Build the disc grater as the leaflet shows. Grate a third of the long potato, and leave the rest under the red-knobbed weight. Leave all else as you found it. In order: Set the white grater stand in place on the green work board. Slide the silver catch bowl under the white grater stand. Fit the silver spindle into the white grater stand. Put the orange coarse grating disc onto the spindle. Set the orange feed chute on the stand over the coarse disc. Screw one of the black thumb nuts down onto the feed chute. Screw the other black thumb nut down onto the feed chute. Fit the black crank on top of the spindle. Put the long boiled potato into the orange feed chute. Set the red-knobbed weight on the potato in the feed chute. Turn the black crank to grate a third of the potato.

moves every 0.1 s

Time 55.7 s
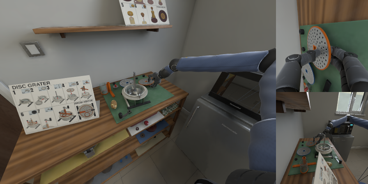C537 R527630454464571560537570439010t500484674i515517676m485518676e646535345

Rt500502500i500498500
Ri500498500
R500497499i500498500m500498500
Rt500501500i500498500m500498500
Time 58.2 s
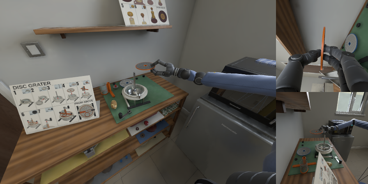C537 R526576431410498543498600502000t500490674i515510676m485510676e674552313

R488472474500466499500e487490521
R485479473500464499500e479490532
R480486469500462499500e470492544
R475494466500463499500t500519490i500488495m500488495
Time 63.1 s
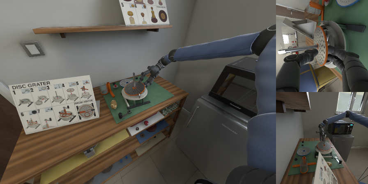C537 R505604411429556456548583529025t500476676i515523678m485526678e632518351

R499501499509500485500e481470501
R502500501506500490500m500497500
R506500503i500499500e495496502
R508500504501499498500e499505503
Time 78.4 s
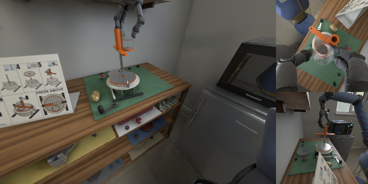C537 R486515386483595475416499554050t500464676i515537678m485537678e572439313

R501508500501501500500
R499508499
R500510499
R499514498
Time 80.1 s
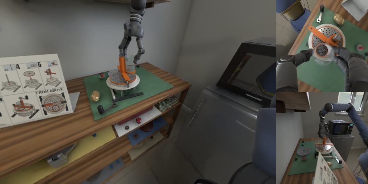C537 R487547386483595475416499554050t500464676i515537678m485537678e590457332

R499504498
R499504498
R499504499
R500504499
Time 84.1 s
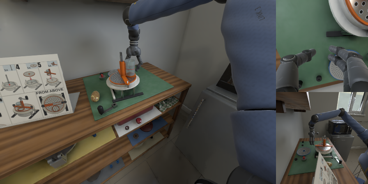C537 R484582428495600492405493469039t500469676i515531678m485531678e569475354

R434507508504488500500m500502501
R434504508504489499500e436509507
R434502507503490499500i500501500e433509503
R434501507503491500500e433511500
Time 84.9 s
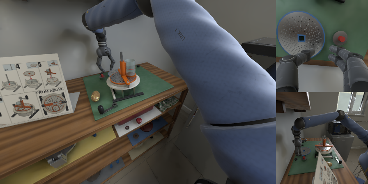C537 R428584436499600498419498442043t500466677i515532678m485532678e511485353

R456499504503493499500e447526493
R471499502502494500500
R488498501502496500500
R497499499
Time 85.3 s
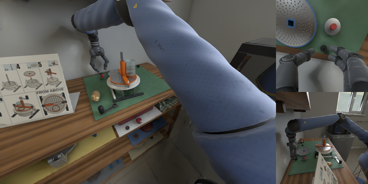C537 R418584438500600500424501436043t500466677i515532678m485532678e494491350

hold
hold
hold
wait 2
R500499498
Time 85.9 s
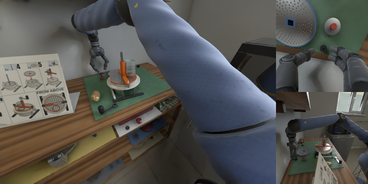C537 R418584438500600501424501436043t500466677i515532678m485532678e495491350

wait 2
R500499499
R500500499
R499505499
R499510499
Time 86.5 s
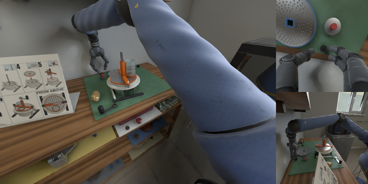C537 R418585438500600501424500436043t500466677i515532678m485532678e495492351

R499513499499501500500
R500512499t500505500i500495500m500495500
R500511499t500504499i500497499m500497499
R500509499t500511497i500491498m500492498
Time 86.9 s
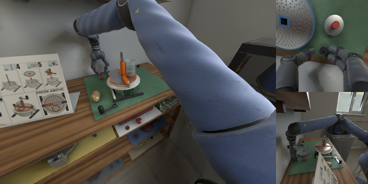C537 R418591437500600500423500436038t500469677i515530678m485530678e496495353

R500505499t500503499i500497499m500497499
Rt500509498i500493499m500493499
Rt500499501i500500501m500500501
Rt500500501i500499501m500499501
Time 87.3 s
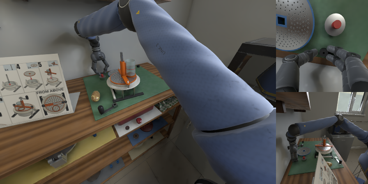C537 R418593438500600500423500436026t500476675i515524677m485524677e496495353

Rt500506502i500492501m500492501
Rt500501500i500499500m500499500
Rt500509497i500493498m500493498
Rt500518493i500486495m500486495
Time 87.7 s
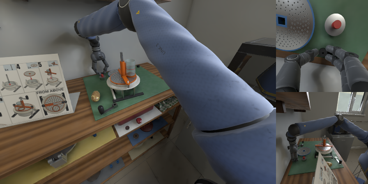C537 R418593438500600500423500436019t500479675i515521677m485521677e496495353

Rt500522491i500482494m500482494
hold
hold
hold
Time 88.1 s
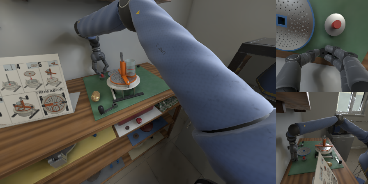C537 R418593438500600500423500436013t500482675i515518677m485518677e496495353

R500488498
R503479498500498500500
R514481495501489500500
R528488491501479500500e532482504
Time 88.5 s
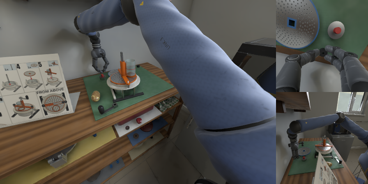C537 R422587436500600501431501427013t500482675i515518677m485518677e499490352

R545492487500474500500e551477507
R557494485500471500500
R562493485500469500500
R562493485499469500500e564486505
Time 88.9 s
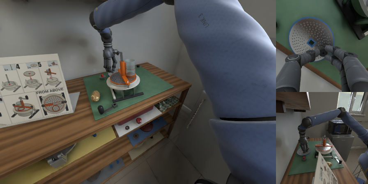C537 R447584430500600501470501404013t500482675i515518677m485518677e526476353

R561492487499467500500e563494506
R561492489499464499500e559494502
R558489489500461499500e550488494
R552486490500459499500
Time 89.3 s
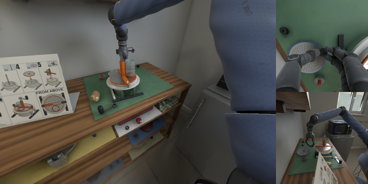C537 R473581425499600501527501404013t500482675i515518677m485518677e554471352

R543484491500457499500
R533483492500456499500
R521482492500457499500
R511480491500457499500e495478478
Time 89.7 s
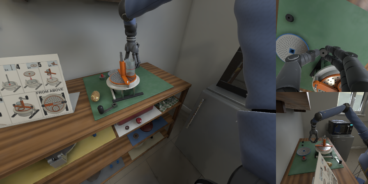C537 R486573422499600500581501442013t500482675i515518677m485518677e564461342

R501478489500457499500e488477477
R493477486500457499500e486480480
R484477483500457499500e491490490
R477478480500457500500e497501501
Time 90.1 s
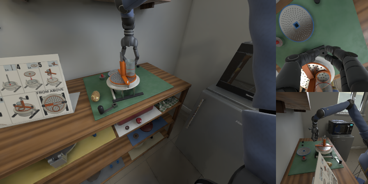C537 R482564416500600500600500505013t500482675i515518677m485518677e560452334

R471479476500457500500e498506506
R467481471500457500500e496507507
R470487469500461500500e492500501
R478494472500468499500e491494494
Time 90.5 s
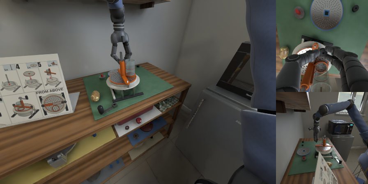C537 R470557404500600500579500562013t500482675i515518677m485518677e559453334

R488500480500477500500e495495495
R496505488499485500500
R500504495499492500500
R500501498
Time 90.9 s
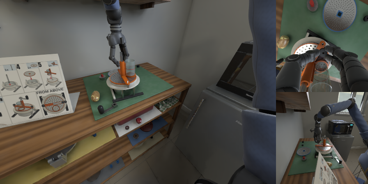C537 R468559400501600500565500576013t500482675i515518677m485518677e557450331

hold
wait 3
R499498499
hold
hold
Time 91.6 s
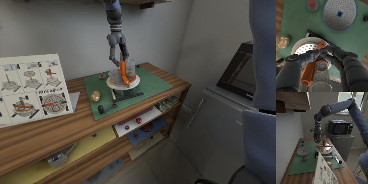C537 R468559400500600500565500576013t500482675i515518677m485518677e557450331

hold
R498499499
R496500500
R495500501
R495500502
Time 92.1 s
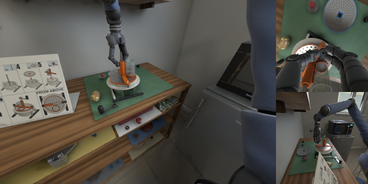C537 R467559401500600499565500576013t500482675i515518677m485518677e556451332

R495500502
R495500501
R495500501
R495500502
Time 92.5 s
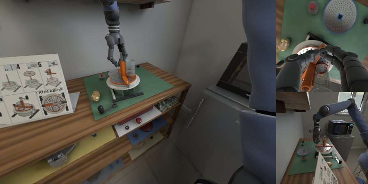C537 R465560402501600499565500576013t500482675i515518677m485518677e554451333

R495500501
R497502500
R498503500
R499504499
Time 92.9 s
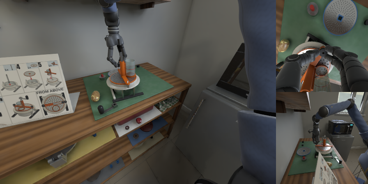C537 R464561402501600500565500576013t500482675i515518677m485518677e553452334

R499504499
R499504499
R499504499
R499504498
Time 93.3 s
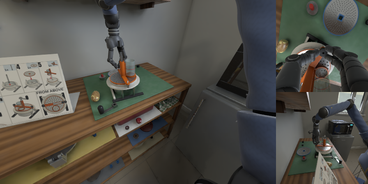C537 R464564402501600499565500576013t500482675i515518677m485518677e553453335

R499498499
R499494499
hold
hold
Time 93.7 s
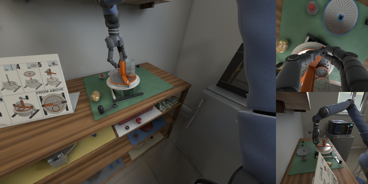C537 R464563402501600500565500576013t500482675i515518677m485518677e553453335

hold
hold
hold
R499500499
R499501499
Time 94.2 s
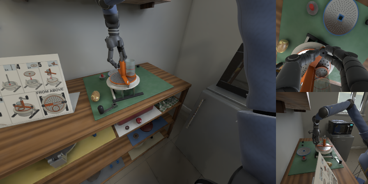C537 R464563403501600500565500576013t500482675i515518677m485518677e553453335

R499502499
hold
hold
R499499498
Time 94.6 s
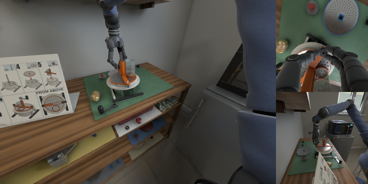C537 R464564402501600499565500576013t500482675i515518677m485518677e553453335

R499500498t500517493i500484494m500483494
R499501499
R499501499
R499501499
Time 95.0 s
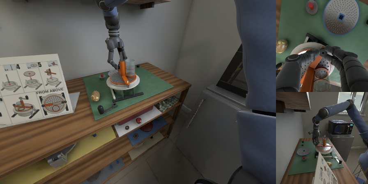C537 R464565402501600500565500576013t500482675i515517677m485518677e553454335

R498501499
R498501499
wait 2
R499501499500500501500
hold
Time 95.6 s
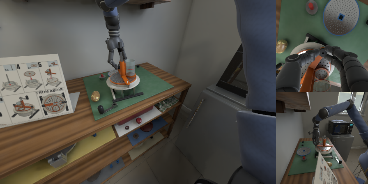C537 R464565403500600500565500576013t500481675i515517677m485517677e554454336

Rt500519492m500485494
R499501498
hold
R499501499
R499499499
R499499498
hold
R498498498
hold
R498500497
R499501498
hold
R500502498
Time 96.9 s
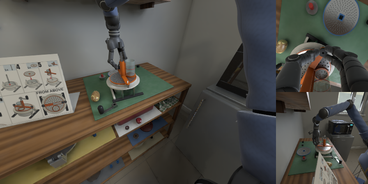C537 R464565402500600500565500576013t500482675i515517677m485518677e554454336

hold
R499503499
R499502499
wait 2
R499500499
R498499499
R499500499
R499501499
hold
R499502499
hold
R499500500
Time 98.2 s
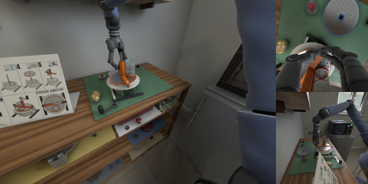C537 R464565403500600500565500576013t500482675i515517677m485518677e554454336

R500499501
hold
R500499500
Rt500520491i500487495
R500499499
R500500499
R500501499
hold
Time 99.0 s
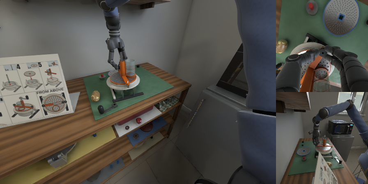C537 R464565403500600500565500576013t500481676i515517677m485517677e555454336

R500501499
R501500499
R501499498
hold
R501498498
R500498497
R500500498
R499501498
hold
R500502498
hold
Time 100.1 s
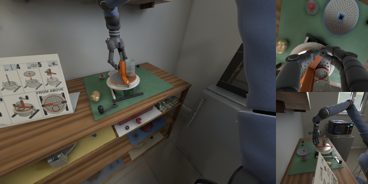C537 R464565402500600500565500576013t500482675i515518677m485517677e555454336

R498500497
R499500497
R499501498
hold
R500502499
hold
R499501498
R497499498
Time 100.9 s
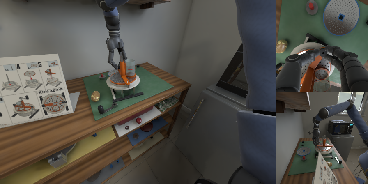C537 R464565402500600500565500576013t500482675i515518677m485518677e554454336

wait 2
R497498499
R498499499
R499500499
R499501499
hold
R499502499
R498501500
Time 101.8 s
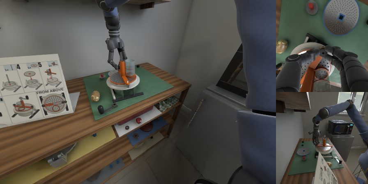C537 R464565403500600500565500576013t500482675i515518677m485518677e554454336

R497499500
R499500500
R500501499
hold
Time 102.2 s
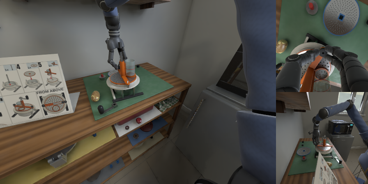C537 R464565403500600500565500576013t500482675i515518677m485518677e554454336

hold
R499502499
R499501500
R499499501
R500500500
R500501499
